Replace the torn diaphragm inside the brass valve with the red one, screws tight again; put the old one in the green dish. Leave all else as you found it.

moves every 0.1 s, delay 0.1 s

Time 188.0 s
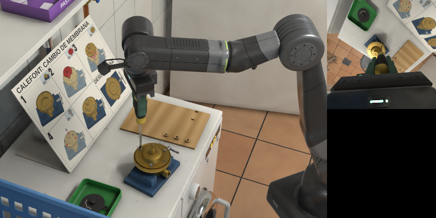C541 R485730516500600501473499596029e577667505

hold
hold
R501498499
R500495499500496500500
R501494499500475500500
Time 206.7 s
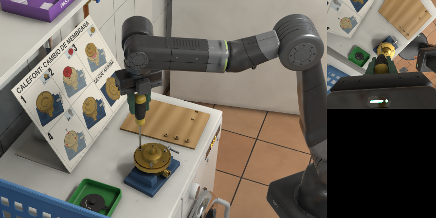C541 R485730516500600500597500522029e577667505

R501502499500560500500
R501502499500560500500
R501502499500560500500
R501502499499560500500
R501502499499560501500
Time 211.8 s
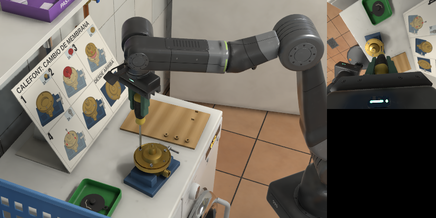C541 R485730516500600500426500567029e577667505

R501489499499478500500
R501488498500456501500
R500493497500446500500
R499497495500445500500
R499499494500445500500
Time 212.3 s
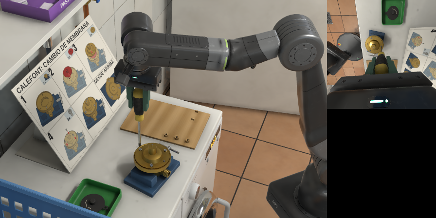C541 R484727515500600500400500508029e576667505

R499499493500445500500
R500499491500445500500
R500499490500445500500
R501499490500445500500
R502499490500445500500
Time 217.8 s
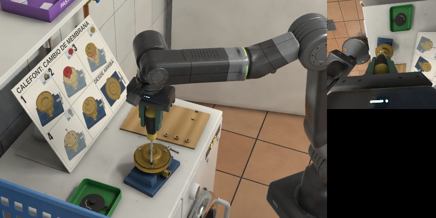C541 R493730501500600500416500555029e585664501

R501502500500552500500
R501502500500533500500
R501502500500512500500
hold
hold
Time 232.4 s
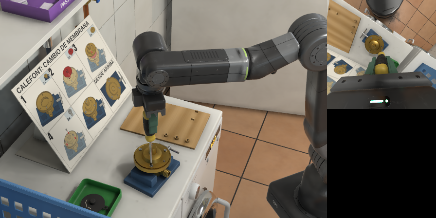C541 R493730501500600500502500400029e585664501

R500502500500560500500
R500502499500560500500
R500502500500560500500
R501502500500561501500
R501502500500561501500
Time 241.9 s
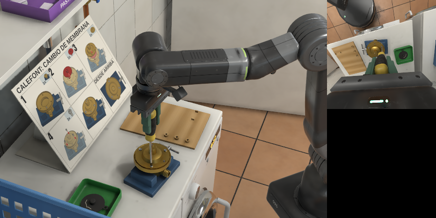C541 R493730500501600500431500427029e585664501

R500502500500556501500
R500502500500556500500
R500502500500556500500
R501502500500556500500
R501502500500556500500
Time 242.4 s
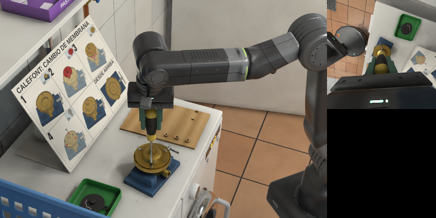C541 R493730500500600500403500522029e585664501

R501502500500556500500
R501502500500556500500
R501502500500552500500
R501502500500533500500
R501502500500513500500
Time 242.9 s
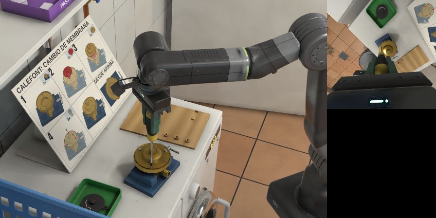C541 R493730501499600500456500590029e586664501

hold
hold
R500497499
R500493499500498499500
R504490499500480500500
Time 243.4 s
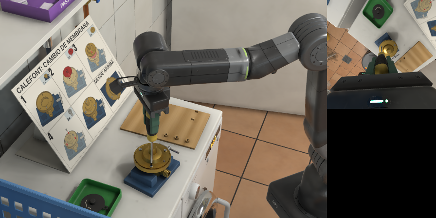C541 R493730500501600500456500590029e585664501

R510491500500462501500
R516495504500453500500
R520498507500452499500
R520499513500452500500
R518499519500451500500
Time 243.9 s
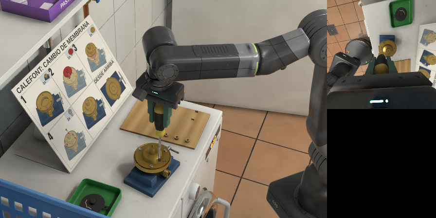C541 R501728504500600500404500529029e593661503

R513499523500451500500
R506499523500452500500
R501499520500452499500
R499500515500451499500
R499503508500451500500
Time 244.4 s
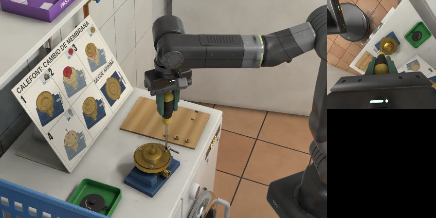C541 R503728515501600499419500441029e595661506

R500504503500455500500
R501503500501472500500
hold
R501499499500498501500
hold
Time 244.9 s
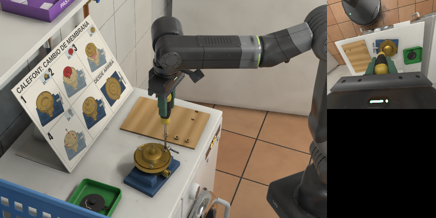C541 R503729515500600500452500412029e594661506

hold
R502503500
R502506501500504500500
R501504500500523500500
R501502500500543500500
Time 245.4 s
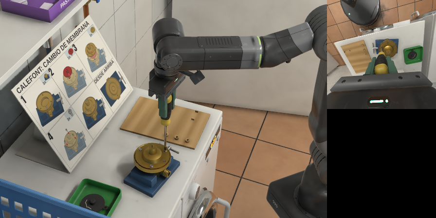C541 R503730516500600500440500420029e595661506

R500502500500552500500
R499502500500555500500
R499502500500555499500
R500502500500555500500
R501502500500555500500
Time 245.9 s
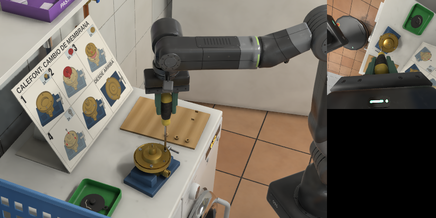C541 R503730515500600500400500508029e594661506

R501502500500555500500
R501502500500555500500
R501502500501551500500
R501502499501532500500
R501502500500512500500
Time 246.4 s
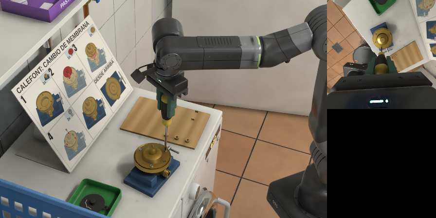C541 R503730515499600500443500582029e594661506

hold
R500502500500501499500
hold
hold
R501497499
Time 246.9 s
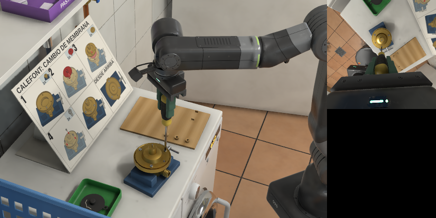C541 R503730516500600500445500583029e594661506

R500493500500497500500
R498490503500478500500
R494491508500457500500
R486496512500448500500
R478499512500446500500
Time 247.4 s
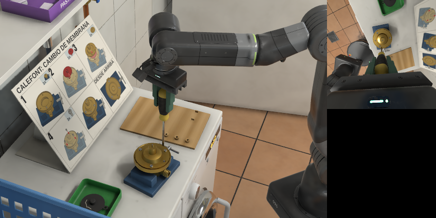C541 R499727518500600500410500544029e590662507

R473500505500446500500
R472500497500446500500
R478499491500446500500
R485499488500446500500
R493502491500446500500
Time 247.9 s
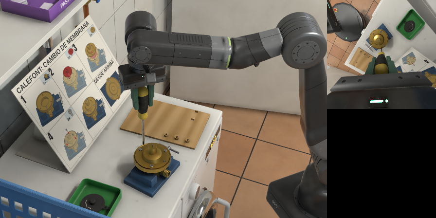C541 R485728516501600500422501438029e577667506

R499504497499450500500
R502503500499469500500
R502500500500489501500
hold
R501499500
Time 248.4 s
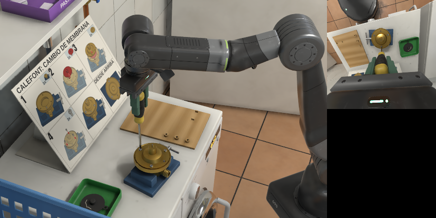C541 R485729516500600500451500413029e577667505

R501500500
R501503500
R501505500500504500500
R501504500500523500500
R501502499500543500500
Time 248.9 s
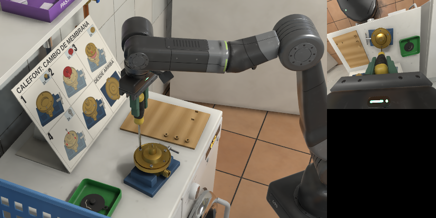C541 R485730516500600500439500421029e577667505

R501501499500552500500
R500502500500554500500
R500502500500555500500
R501501500500556501500
R501502500500555501500
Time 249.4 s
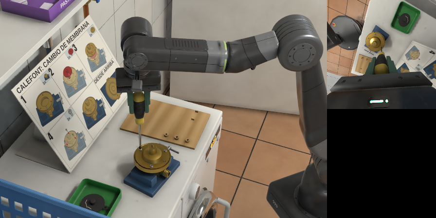C541 R485730516500600500400500510029e577667505

R501502500500555501500
R501502500500555500500
R501502499500552500500
R501501499500533500500
hold
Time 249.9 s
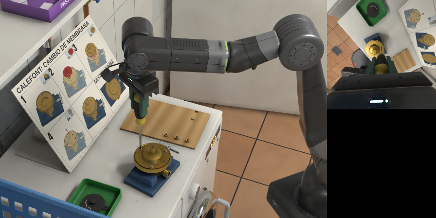C541 R485730516500600500444500583029e577667505

R501501500500503500500
hold
hold
R504493504499500502500
R509485510498500506500
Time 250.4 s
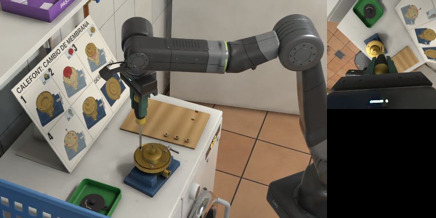C541 R485730516499600499445500584029e578667506

R517478523496499512500
R524483534494498517500
R525494541492498519500
R523503542492499518500
R521510542491501516500
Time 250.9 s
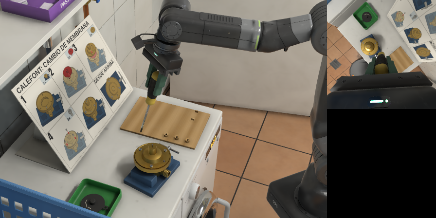C541 R496725535470595487445494583029e600659512

R521513542491503516500
R520515543491505516500
R520517542490507515500
R519519541490509514500
R519521541490513515500
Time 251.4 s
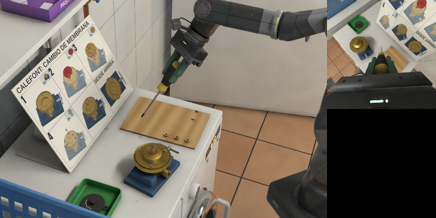C541 R506734558442578475455496589029e608658516

R521524539491519516500
R521526536492524517500
R518531527495528517500
R514536518497531517500
R510534508499527513500
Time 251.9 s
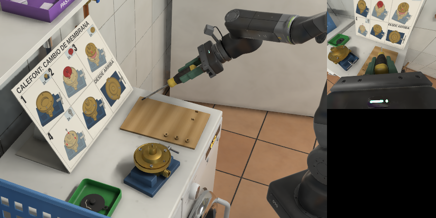C541 R515750576414552501501501600029e611658520

R505529501501519509500
R502525497502514507500
R501524496502513507500
R500524497502511507500
R500523499502508506500
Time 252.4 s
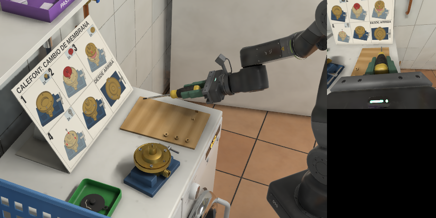C541 R517766576412538529532501595029e604661529

R500515500502505503500
hold
hold
hold
hold
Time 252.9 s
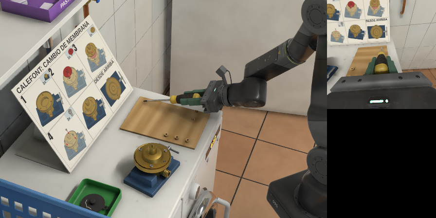C541 R517769576413536532535500594029e600662534

hold
hold
R500500498
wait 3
R500501500500500501508
R501505500
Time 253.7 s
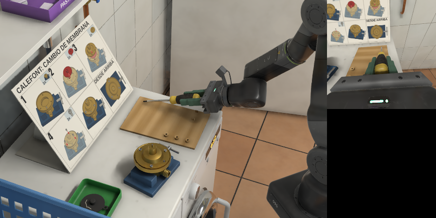C541 R516770576412536532535500594029e600663535

R503511499
R505516498
R506519497
R505519497
R503516498
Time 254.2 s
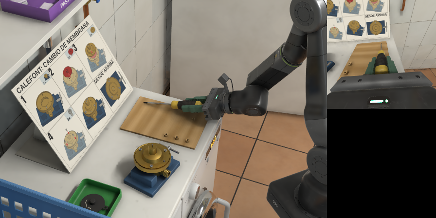C541 R519778576412535532535500594029e594667544

R502512498
R501507498500500499500
R501504498500500499523
hold
hold
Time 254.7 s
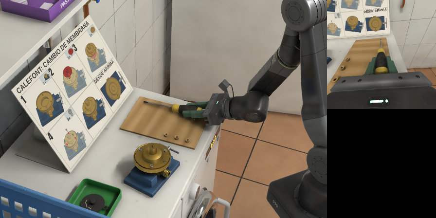C541 R519781575412535533535500594042e591670549

hold
hold
hold
R505484497501500502500
R510469495501500503538
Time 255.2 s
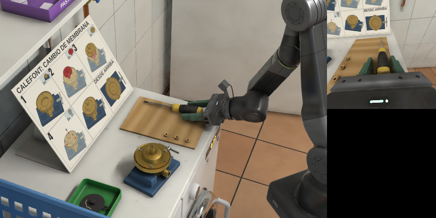C541 R520779575412534533535500594052e594668546

R512460495502500504500
R511456496502500504500
R510453496501500504500
R508455496501501504500
R505472497501501503500
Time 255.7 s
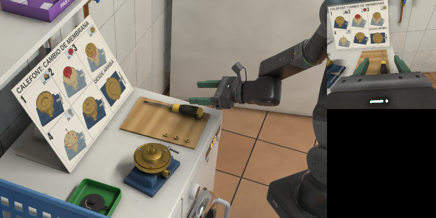C541 R526754573410526534535500594090e613658521

R501490499501500501500
hold
hold
hold
hold
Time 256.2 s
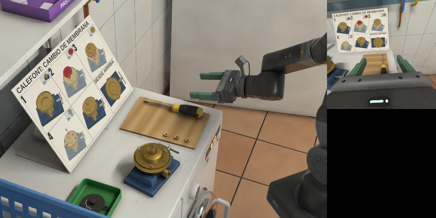C541 R526753573410526534535500594090e615658518

hold
hold
hold
hold
hold
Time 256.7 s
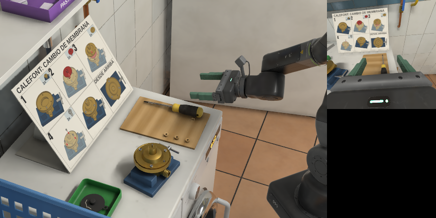C541 R526753573410526534535500594090e615658518

done
